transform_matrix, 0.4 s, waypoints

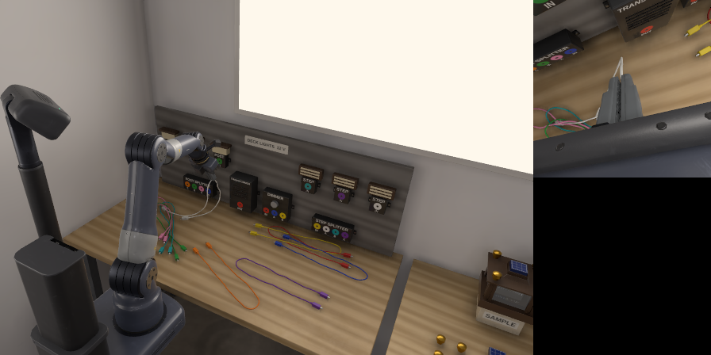R 620 103 229, 48 -5 -88, -10 -99 0, 2. Base. Camera -561 -721 1037, 78 38 -49, 46 -89 4
matrix: 0.874 -0.101 0.476 0.620 -0.090 -0.995 -0.047 0.103 0.478 -0.002 -0.878 0.229; gripper: 0.002
base: 0.000 0.000 0.000

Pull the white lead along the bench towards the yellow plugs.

matrix: 0.874 -0.101 0.476 0.613 -0.090 -0.995 -0.047 0.048 0.478 -0.002 -0.878 0.200; gripper: 0.000
